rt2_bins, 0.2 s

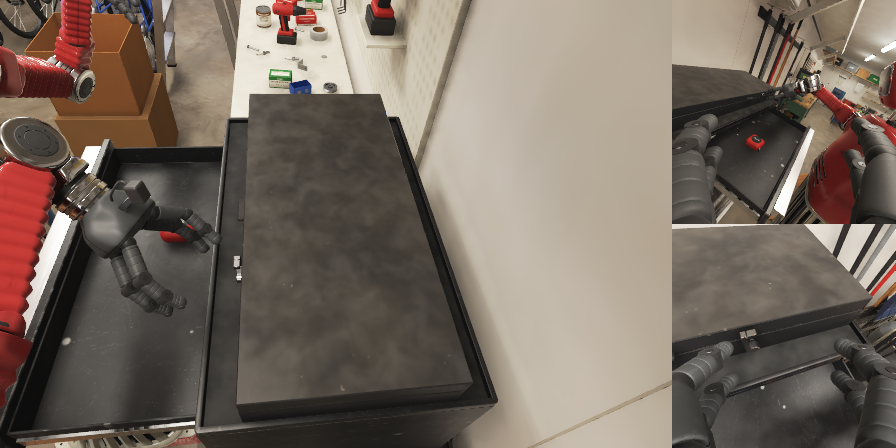R 470 -194 189, 70 -29 -66, -31 -95 10, 100, tips 18 -58 146, 18 58 146, -18 58 146, -18 -58 147. L 250 362 329, 34 -94 -10, -85 -35 39, 126, tips 18 74 147, 18 -74 147, -18 -74 147, -18 74 147. Camera 607 -525 684, 13 63 -77, 99 -11 7

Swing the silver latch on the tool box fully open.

0 129 121 126 128 128 128 53 128 128 128 128 128 128 128 128 128 128 128 128 128 128 128 128 128 128 0 128 128 128 128 128 128 128 128 128 128 128 128
